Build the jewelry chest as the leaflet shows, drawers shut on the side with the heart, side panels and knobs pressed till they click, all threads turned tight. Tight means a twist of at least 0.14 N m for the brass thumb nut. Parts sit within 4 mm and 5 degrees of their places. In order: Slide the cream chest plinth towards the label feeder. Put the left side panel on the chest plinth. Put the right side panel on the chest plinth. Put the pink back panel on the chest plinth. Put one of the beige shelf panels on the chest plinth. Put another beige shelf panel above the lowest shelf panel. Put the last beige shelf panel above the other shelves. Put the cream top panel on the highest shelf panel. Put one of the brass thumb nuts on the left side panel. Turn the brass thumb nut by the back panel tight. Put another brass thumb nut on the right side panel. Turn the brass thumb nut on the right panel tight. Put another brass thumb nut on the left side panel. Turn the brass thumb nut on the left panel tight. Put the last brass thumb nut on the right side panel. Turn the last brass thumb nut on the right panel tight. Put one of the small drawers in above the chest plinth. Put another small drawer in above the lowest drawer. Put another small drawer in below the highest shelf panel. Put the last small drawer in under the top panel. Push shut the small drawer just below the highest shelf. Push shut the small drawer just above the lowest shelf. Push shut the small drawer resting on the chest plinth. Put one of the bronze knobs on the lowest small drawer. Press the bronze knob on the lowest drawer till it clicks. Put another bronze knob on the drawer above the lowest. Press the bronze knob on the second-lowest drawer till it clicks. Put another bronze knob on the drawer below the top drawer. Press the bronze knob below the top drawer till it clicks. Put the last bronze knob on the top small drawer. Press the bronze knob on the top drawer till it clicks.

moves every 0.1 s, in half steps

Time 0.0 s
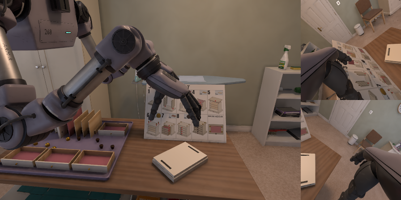C519 R517548355500600500599500489096t515488623i526605624m505606625r484606622l460602603e428543338 L521557464500600499401500512096t515512623i526395624m505394625r484394622l460398603e435547503

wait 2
R499500503502500499500
R499500507505500497500
R499500514510498497500
R497500520515498494500
R495500525519498492500
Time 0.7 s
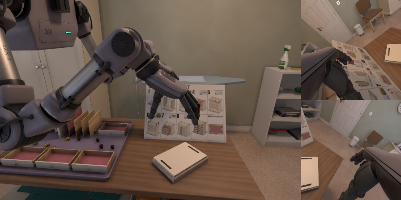C519 R517548358503600507599498489096t515488623i526605624m505606625r484606622l460602603e426543337 L521557464500600499401500512096t515512623i526395624m505394625r484394622l460398603e435547503

R491500530523498492500
R489496535528498492500
R487492539535498493500
R486486542539500493500
R481482544545500492500
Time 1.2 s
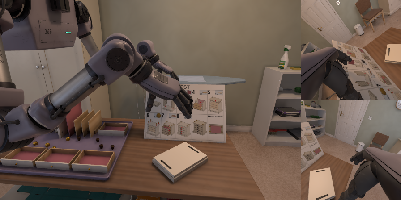C519 R515546369510594533599493489096t515488623i526605624m505606625r484606622l460602603e419544334 L521557464500600499401500512096t515512623i526395624m505394625r484394622l460398603e435547503

R477474546551502493500
R474468544557504497500
R471458543564504500500
R467448536569506502500
R469438526575510505500
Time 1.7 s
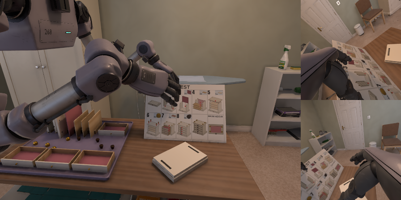C519 R509537381514569571599496484096t515488623i526605624m505606625r484606622l460602603e408544329 L521557464500600499401500512096t515512623i526395624m505394625r484394622l460398603e435547503

R470432512581512511500
R471426497587514514500
R475424479590516520500
R483426459593520525500
R492432438598522531500
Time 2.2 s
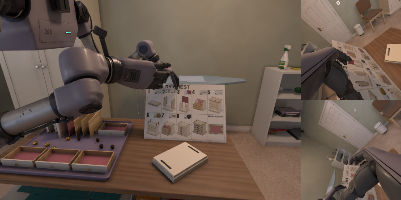C519 R501513380524495597593529479096t515488623i526605624m505606625r484606622l460602603e394540323 L521557464500600499401500512096t515512623i526395624m505394625r484394622l460398603e435547504

R501446418600526535500
R509464398601528541500
R513486380604532546500
R515514367605536548500
R513546359605540552500
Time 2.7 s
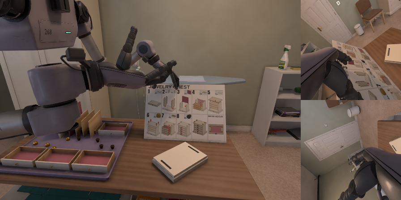C519 R505503350560437550570571505096t515488623i526605624m505606625r484606622l460602603e381533316 L521557464500600499401500512096t515512623i526395624m505394625r484394622l460398603e435547504

R506580358605544557500
R493610361603548561500
R475638368602554563500
R453660382597558566500
R432670403591558569500
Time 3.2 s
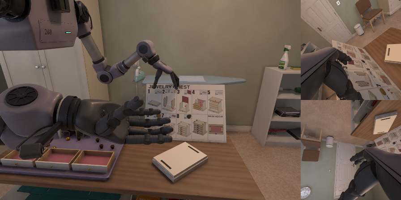C519 R502535312590474467541575552096t515488623i526605624m505606625r484606622l460602603e370524311 L521557464500600499401500512096t515512623i526395624m505394625r484394622l460398603e435547503

R425660429584554564500
R434630454577548554500
R446606475572544545500
R450590488568542543500
R448582501566542542500
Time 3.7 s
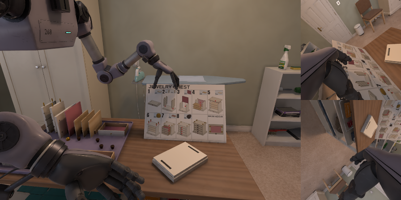C519 R485571300564548440540546579096t515488623i526605624m505606625r484606622l460602603e368516305 L521557464500600499401500512096t515512623i526395624m505394625r484394622l460398603e435547503

R443574512564540543500
R441562521559538543500
R440552528555538543500
R440542537552536542500
R441532543550534542500
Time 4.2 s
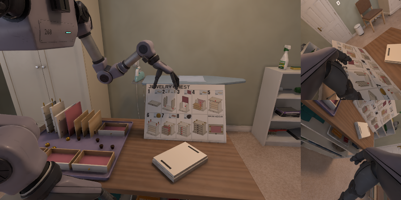C519 R467589307518591463557521579096t515488623i526605624m505606625r484606622l460602603e371511300 L521557464500600499401500512096t515512623i526395624m505394625r484394622l460398603e435547503

R443520542547532541500
R448510544543528538500
R451504544539526538500
R455498542536524537500
R458492541532522535500
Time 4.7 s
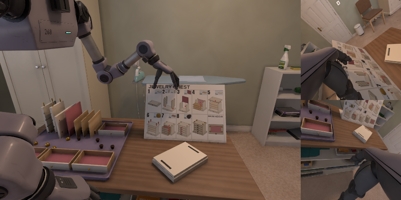C519 R452592320479598499570516569096t515488623i526605624m505606625r484606622l460602603e374506296 L521557464500600499401500512096t515512623i526395624m505394625r484394622l460398603e435547503

R464488538530520531500
R470486537527518529500
R474484532523514526500
R478482527521512523500
R482484521517510518500
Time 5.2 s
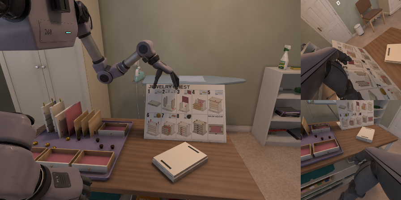C519 R443589330459588524576519563096t515488623i526605624m505606625r484606622l460602603e376502293 L521557464500600499401500512096t515512623i526395624m505394625r484394622l460398603e435547503

R484486517513508516500
R488488516512506514500
R492492511510506510500
R497496506
R499498503
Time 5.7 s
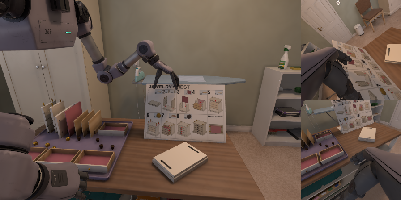C519 R440585334450579536577521560096t515488623i526605624m505606625r484606622l460602603e377501293 L521557464500600499401500512096t515512623i526395624m505394625r484394622l460398603e435547503

hold
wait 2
L499500498
L500500496496498500500
L500498491491494500500
L501498488488492499500
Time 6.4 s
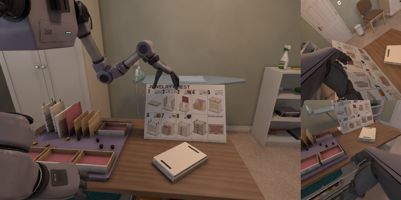C519 R440585334450579536577521560096t515488623i526605624m505606625r484606622l460602603e377501292 L521557463500600496400500510096t515512623i526395624m505394625r484394622l460398603e435547503

L499496482484490500500
L499496480479488500500
L499494478475486500500
L497492474471484502500
L497490470467482502500
